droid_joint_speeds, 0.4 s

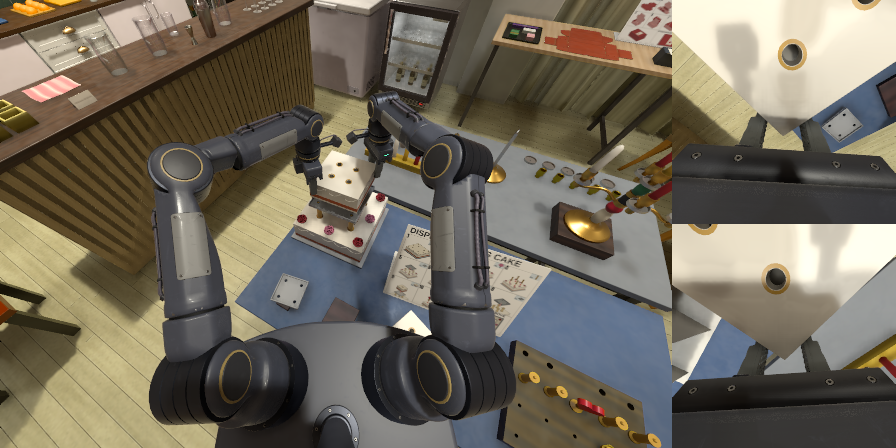R joints -6 64 5 42 -26 79 -93, 660 -149 239, -1 -2 -100, 95 31 -2, 38. L joints 2 63 42 62 -56 82 -30, 591 63 239, -3 2 -100, -95 -31 2, 37. Torso joints 577. Base. Head -1 56. Camera 46 -2 827, 56 -1 -83, -3 -100 0

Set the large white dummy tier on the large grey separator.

[0.05, 0.07, -0.01, 0.07, 0.00, -0.15, 0.02, 0.68, 0.02, 0.09, -0.06, 0.03, -0.03, -0.12, 0.01, 0.69, 0.000, 0.000, 0.000, 0.000, 0.00, 0.00]
